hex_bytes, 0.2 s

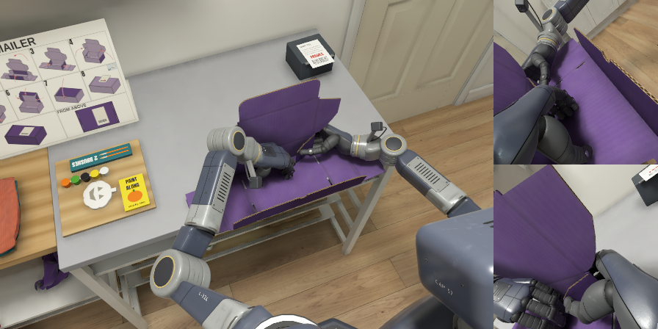R 129 859 632, -92 17 -36, -36 -1 93, 23, tips 16 28 123, 21 66 125, 4 67 125, -13 66 122, -28 66 109. L 53 898 553, 0 100 1, -93 1 -36, 60, tips 15 -9 124, 21 -85 125, 4 -83 125, -13 -84 122, -28 -86 109. Base. Camera 1715, -2 83 56, 100 2 0

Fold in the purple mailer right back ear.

7FE8207FC800800800E6180081C7F97FA7E47FF7FF7F28017FF7E57FB8008008008008008008008008006BB8037F38037FD8107FF7FD7F07FA800800800800800800800800800
